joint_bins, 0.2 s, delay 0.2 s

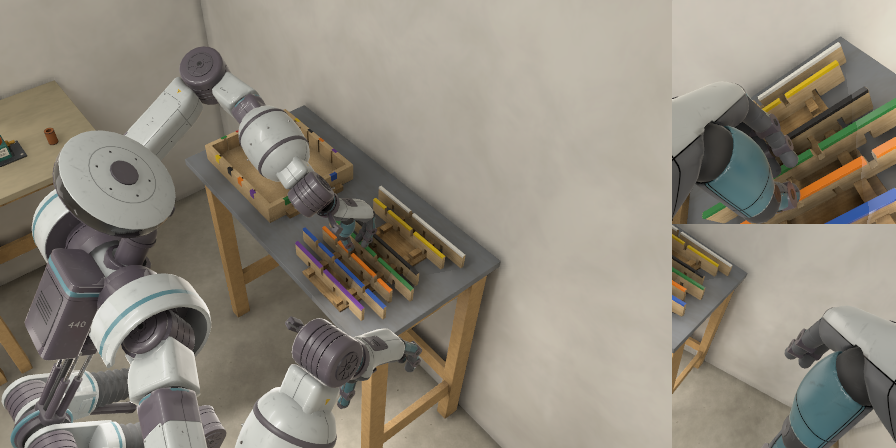R joints -32 68 118 123 102 -98 13, 377 -582 297, 0 0 -100, 100 0 0, 119, tips 21 -14 152, 30 130 154, 6 130 155. L joints 153 15 -105 113 73 -79 102, 664 -151 111, 0 0 -100, -100 -1 0, 16, tips 21 -40 153, 34 -76 155, 9 -76 155. Torso joints 275. Base. Camera -40 -1067 1366, 40 57 -72, 81 -59 -2

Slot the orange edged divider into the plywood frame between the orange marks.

128 128 128 128 128 128 128 255 128 128 128 128 128 128 128 128 128 125 126 125 129 123 130 133 35 128 128 128 128 128 128 128 128 128 128 128 128 128
